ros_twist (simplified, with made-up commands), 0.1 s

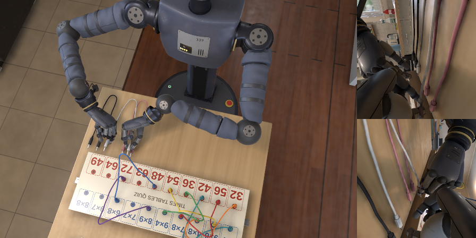R 538 -220 42, 72 10 -69, -8 100 5, 9, tips 15 30 124, 15 64 126, 7 44 74, -10 40 66, -21 39 59. L 530 -127 34, 82 3 -57, -7 100 -5, 1, tips 14 -35 124, 16 -57 126, 7 -44 65, -10 -42 58, -22 -41 52. Base. Camera 842 189 1291, -35 -13 -93, -31 95 -1

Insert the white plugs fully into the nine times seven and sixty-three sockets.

right_twist: {linear: {x: 0.000, y: 0.000, z: 0.000}, angular: {x: 0.00, y: 0.00, z: 0.00}}
right_gripper: {position: 0.010}
right_thumb: {thumb_x: 0.000, thumb_y: 0.000, thumb_z: 0.000}
right_index: {index_x: 0.000, index_y: 0.000, index_z: 0.000}
right_middle: {middle_x: 0.000, middle_y: 0.000, middle_z: 0.000}
right_ring: {ring_x: 0.000, ring_y: 0.000, ring_z: 0.000}
right_little: {little_x: 0.000, little_y: 0.000, little_z: 0.000}
left_twist: {linear: {x: 0.000, y: 0.000, z: 0.000}, angular: {x: 0.00, y: 0.00, z: 0.00}}
left_gripper: {position: 0.000}
left_thumb: {thumb_x: 0.000, thumb_y: 0.000, thumb_z: 0.000}
left_index: {index_x: 0.000, index_y: 0.000, index_z: 0.000}
left_middle: {middle_x: 0.000, middle_y: 0.000, middle_z: 0.000}
left_ring: {ring_x: 0.000, ring_y: 0.000, ring_z: 0.000}
left_little: {little_x: 0.000, little_y: 0.000, little_z: 0.000}
cmd_vel: {linear: {x: 0.000, y: 0.000}, angular: {z: 0.00}}
